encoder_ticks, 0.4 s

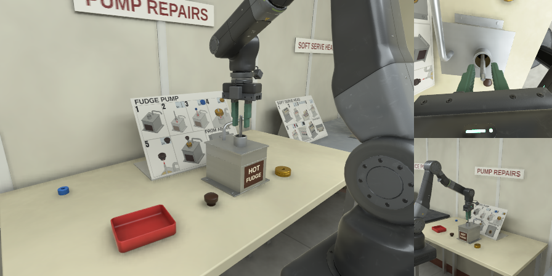R joints 3 27 88 0 65 -111, 512 -88 202, 0 0 -100, -95 -31 0, 29. Torso joints 501. Base. Camera -54 421 373, 80 -54 -28, -56 -83 -1
2081,2357,3053,2049,2784,787,29,501,0,0,2048

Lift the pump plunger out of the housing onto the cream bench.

2081,2357,3054,2049,2783,787,0,501,0,0,2048
